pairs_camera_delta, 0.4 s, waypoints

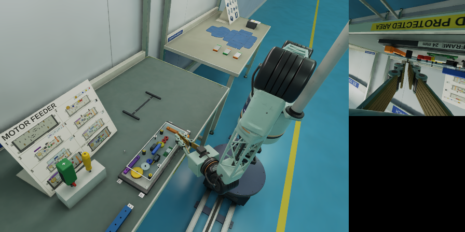R 28 111 1110, -50 -44 75, -86 33 -39, 8. Base. Camera 1705, 13 -72 -68

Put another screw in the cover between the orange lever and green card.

position x=+0 y=+2 z=+2 rotation rx=+0.2 ry=+0.1 rz=-0.1 grip=+7 | base forward=+0 left=+0 turn_left=+0.0
